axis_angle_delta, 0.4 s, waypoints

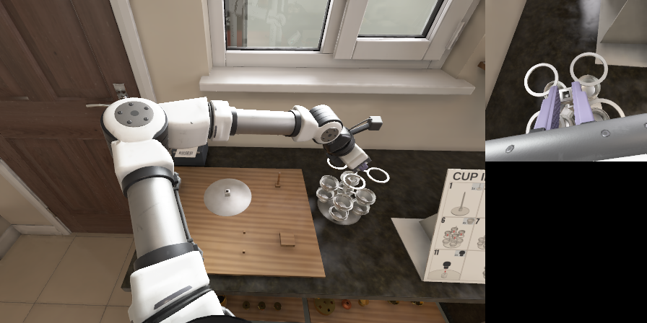R 613 -453 203, 2 -71 -71, -100 -3 0, 18. Base. Head -15 43. Camera 250 -22 640, 71 -19 -68, -26 -97 0

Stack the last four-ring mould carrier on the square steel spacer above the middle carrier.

position: 0.0 0.1 -3.3; gripper: 0.0
base: 0.0 0.0 0.0
